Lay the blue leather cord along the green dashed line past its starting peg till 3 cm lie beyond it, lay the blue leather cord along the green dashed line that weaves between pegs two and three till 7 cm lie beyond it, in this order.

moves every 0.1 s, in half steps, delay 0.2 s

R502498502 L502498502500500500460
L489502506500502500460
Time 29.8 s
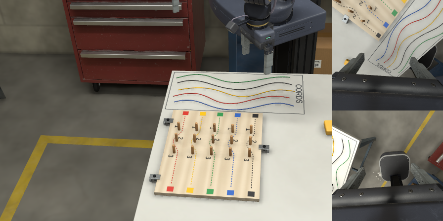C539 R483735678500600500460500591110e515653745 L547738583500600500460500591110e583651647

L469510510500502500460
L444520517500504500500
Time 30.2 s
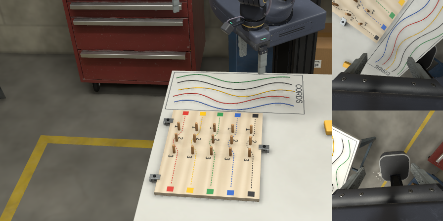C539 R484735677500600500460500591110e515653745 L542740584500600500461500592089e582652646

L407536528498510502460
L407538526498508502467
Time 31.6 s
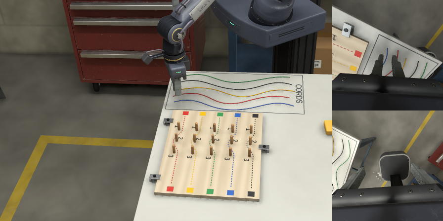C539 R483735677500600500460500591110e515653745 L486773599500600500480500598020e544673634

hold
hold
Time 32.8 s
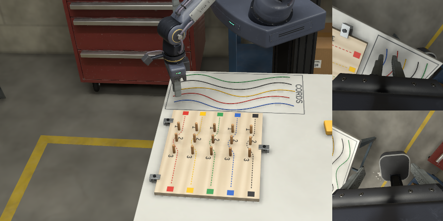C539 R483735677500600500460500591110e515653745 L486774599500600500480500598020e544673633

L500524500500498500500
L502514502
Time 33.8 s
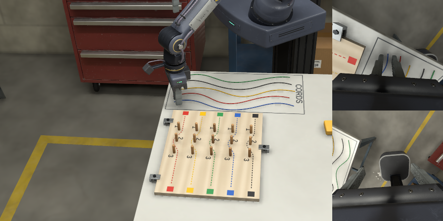C539 R483735677500600500460500591110e515653745 L486781599500600500479500598020e541677632

L500500502
hold
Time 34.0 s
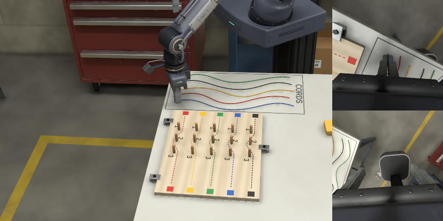C539 R484735677500600500460500591110e515653745 L486781599500600500479500598001e541677632

hold
L509480496500494500500
L521460486500486500500
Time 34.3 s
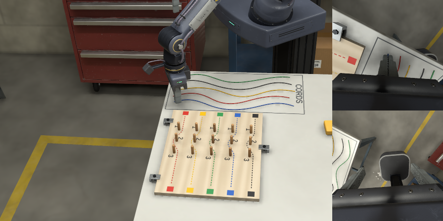C539 R484735677500600500460500591110e515653745 L486781599500600500479500598001e541677632

R501498504 L546450466500472502500
L569456451500460500500
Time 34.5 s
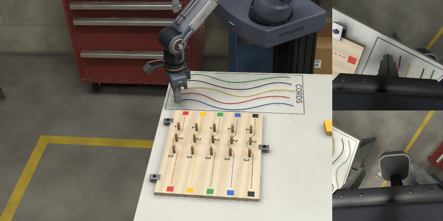C539 R483735677500600500460500591110e515653745 L487780598500600500477500597001e542676632

L584466437500450500500
L585478431500444500500
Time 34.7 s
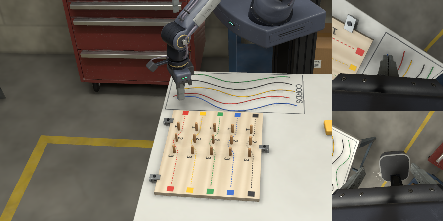C539 R483735678500600500460500591110e515653745 L491775595500600500468500595001e546673632

L581490431500440500500
L580498426500436500500
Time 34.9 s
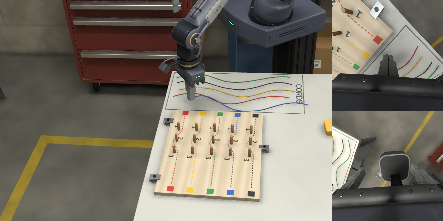C539 R483735678500600500460500591110e515653746 L500771588500600500451500587001e550671631

L565508429500440500500
L551518437500446500500
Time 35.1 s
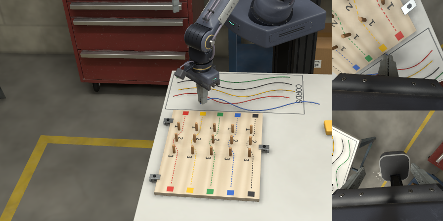C539 R483735678500600500460500591110e515653746 L508771580500600500433500574001e554671630

L528520453498460500500
L511518467498472500500
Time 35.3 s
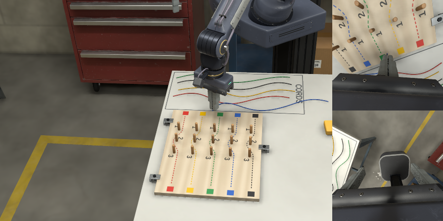C539 R483735678500600500460500591110e515653746 L516771572499600500418499557001e555673627

L501510484500486500500
L503502496500496500500
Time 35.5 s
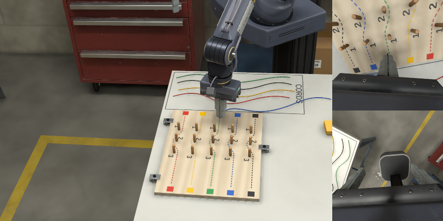C539 R483735677500600500460500591110e515653746 L519774566499600500410499543001e555676625

hold
hold
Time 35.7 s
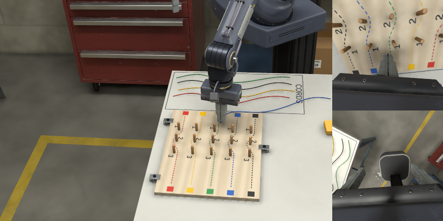C539 R483735678500600500460500591110e515653746 L519775564500600500407500537001e554678623

L499498504
hold
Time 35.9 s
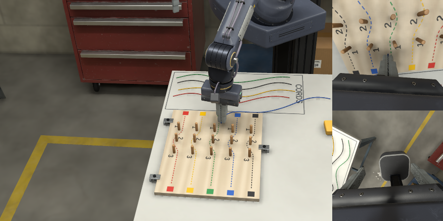C539 R483735678500600500460500591110e515653746 L519776564500600500407500537001e554678623

L499498504
L499498504
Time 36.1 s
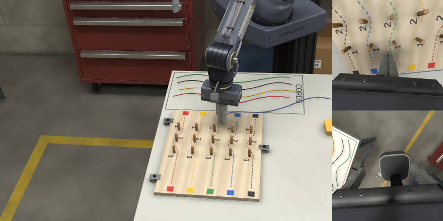C539 R483735678500600500460500591110e515653746 L519776564500600500407500537001e554678623

L499498504
hold
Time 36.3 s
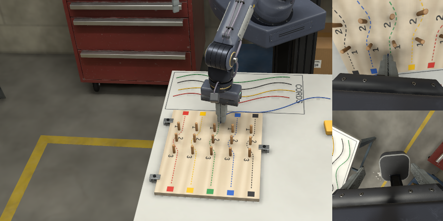C539 R483735678500600500460500591110e515653746 L519776564500600500407500537001e554678623

hold
L503504476500484500500
L504512452500470500500
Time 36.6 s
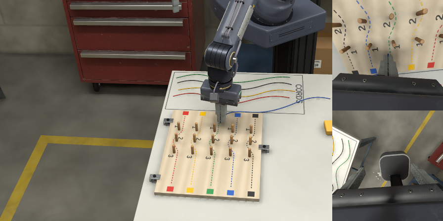C539 R483735678500600500460500591110e515653746 L519776564500600500407500537001e554678623

L501510445500476500500
L495504452
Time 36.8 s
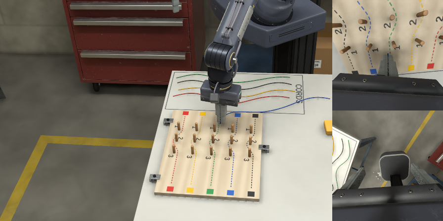C539 R483735678500600500460500591110e515653746 L519776562500600500406500533001e553680622

L487498465498506500500
L476498475498518500500
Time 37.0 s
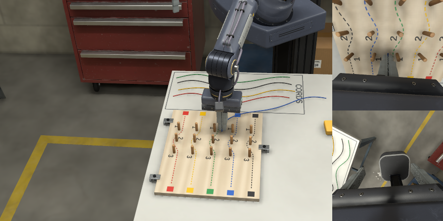C539 R483735677500600500460500591110e515653746 L519778556500600501403500524001e552686619

L467498489498520500500
L461498500500514500500
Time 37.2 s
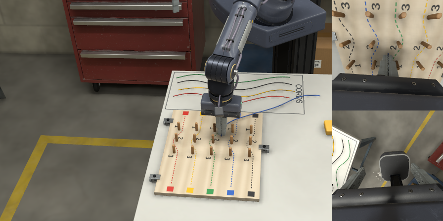C539 R483735678500600500460500591110e515653746 L518778551500600500403500525001e550691617

L456496504
L462498498498498502500
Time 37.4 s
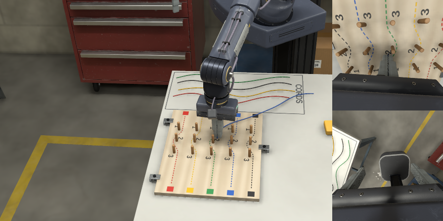C539 R483735678500600500460500591110e515653746 L514778550500600500405500532001e549695616

L472498486496486501500
L483496474493476503500
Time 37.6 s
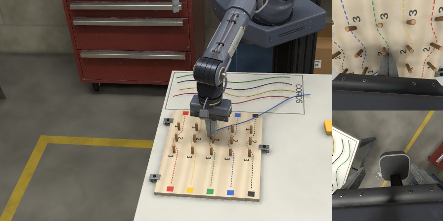C539 R483735678500600500460500591110e515653746 L509778550500600500406500535001e546698616

L489496465487470504500
L495496462483470503500
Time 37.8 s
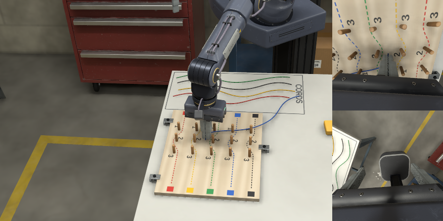C539 R483735678500600500460500591110e515653746 L506778548500600499405500531001e544702616

L503496466483472503500
L513496468483476503500
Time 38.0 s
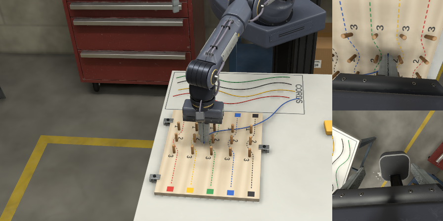C539 R483735678500600500460500591110e515653746 L505778544499600495402500520001e543706615

L525496478489480502500
L535496491496486499500
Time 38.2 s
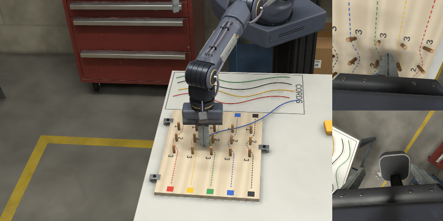C539 R483735678500600500460500591110e515653746 L504778540499599489400500509001e543707615

L540496494
L538498493496502499500
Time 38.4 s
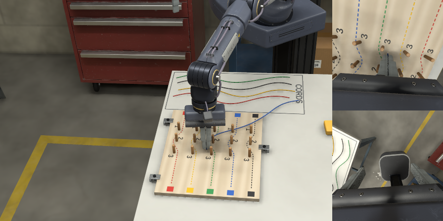C539 R483735678500600500460500591110e515653746 L506777538499599484400499502001e543705615

L530498484492514500500
L518496473487522502500
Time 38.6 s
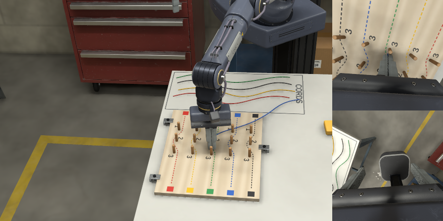C539 R483735678500600500460500591110e515653746 L511777536500599484400500499001e545704615

L507496465487524502500
L499496463488522500500
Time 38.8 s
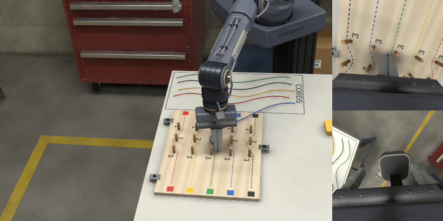C539 R483735678500600500460500591110e515653746 L514777535499598481400500503001e547701615

L492496460484524499500
L487494463478528496500
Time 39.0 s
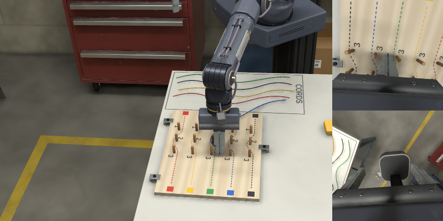C539 R483735678500600500460500591110e515653746 L515777531497597477401500512001e548702614

L479494471477530491500
L467494479480532490500
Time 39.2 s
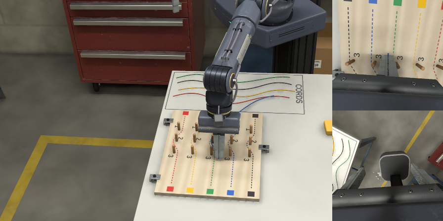C539 R483735678500600500460500591110e515653746 L514777526495596472402501521001e548705613

L469494482480532490500
L475494483480532488500
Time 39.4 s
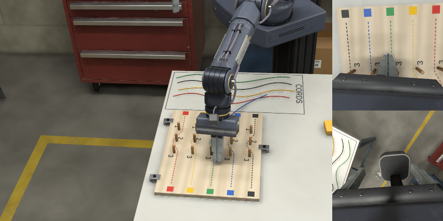C539 R483735678500600500460500591110e515653746 L512777522494594465405506531001e548706613

L478494485482534486500
L480498488485534485500
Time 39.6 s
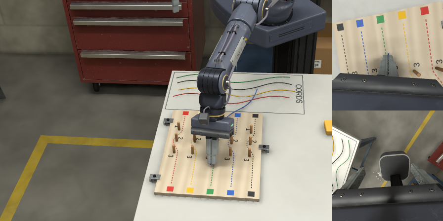C539 R483735678500600500460500591110e515653746 L508777520493591459410512542001e546707613

L486498489485532485500
L488496489485532485500
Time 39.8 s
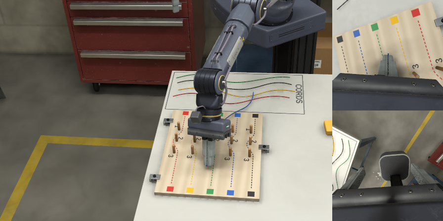C539 R483735678500600500460500591110e515653746 L505776518492589454417520552001e545708614

L492494490487532483500
L494496491487530483500
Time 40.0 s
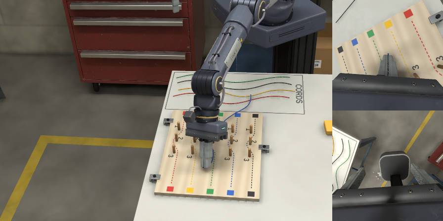C539 R483735678500600500460500591110e515653746 L503776517492586450425527560001e544708614

L498496491490520488500
L499496494493510495500
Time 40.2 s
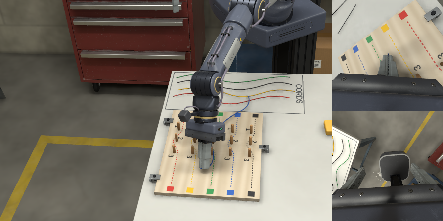C539 R483735678500600500460500591110e515653746 L502776515491584447434535567001e544709614

L500496498
L502498502498500500500
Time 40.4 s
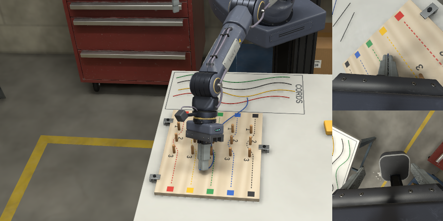C539 R483735678500600500460500591110e515653746 L502776514490583445442541571001e543709614

hold
hold
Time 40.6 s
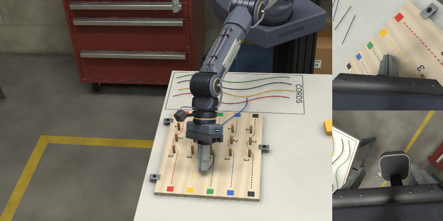C539 R483735678500600500460500591110e515653746 L502776513490582444443542571001e544709614

hold
hold
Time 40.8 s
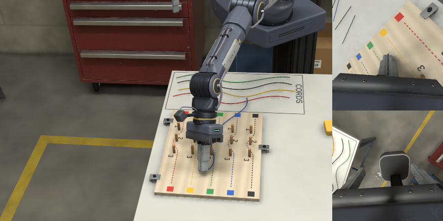C539 R483735678500600500460500591110e515653746 L502776513490582443443542571001e543709614

L502496502
L504496503
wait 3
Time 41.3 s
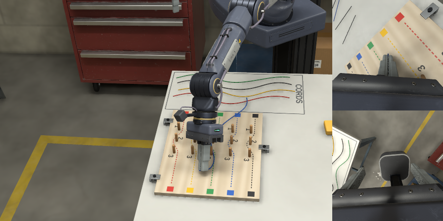C539 R483735678500600500460500591110e515653746 L502776513490582443443542571001e543709614

L502496502500500500513
hold
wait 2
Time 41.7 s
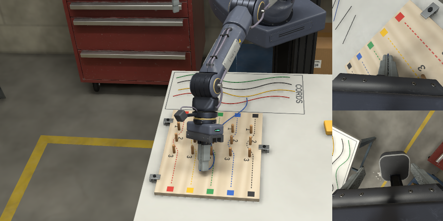C539 R483735678500600500460500591110e515653746 L502776513490582443443542571001e544709614

L502490509
L503480517
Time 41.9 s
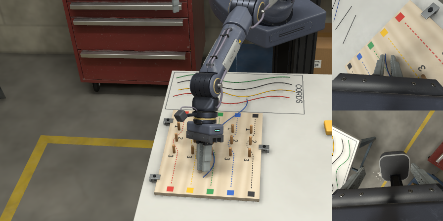C539 R483735678500600500460500591110e515653746 L502776513490582443443542571014e544709614

L507462528501500496526
L513450537505498495500
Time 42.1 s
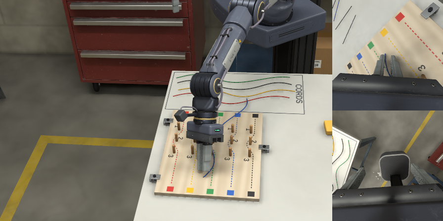C539 R483735678500600500460500591110e515653746 L502776513490582444443542571014e544708614

L525440546509490496500
L546436556515480499500
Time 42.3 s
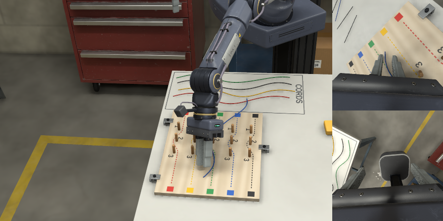C539 R483735678500600500460500591110e515653746 L503772516491582444444543571028e544702616

L565438560520470502500
L582448559525462507500
